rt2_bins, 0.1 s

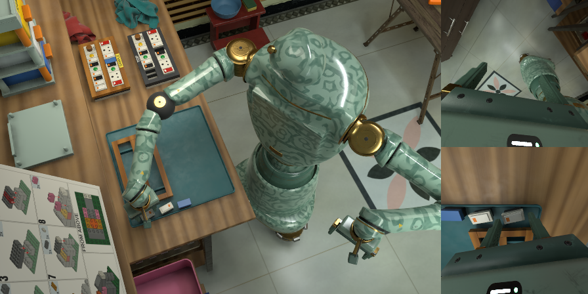R 632 -222 818, 1 -2 -100, 96 -29 1, 56. L 329 379 987, 0 0 -100, 0 -100 0, 110. Base. Camera 823 264 2214, -36 -29 -89, -64 77 1

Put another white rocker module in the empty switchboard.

0 127 128 124 128 128 130 126 128 128 128 128 128 128 0 128 128 128
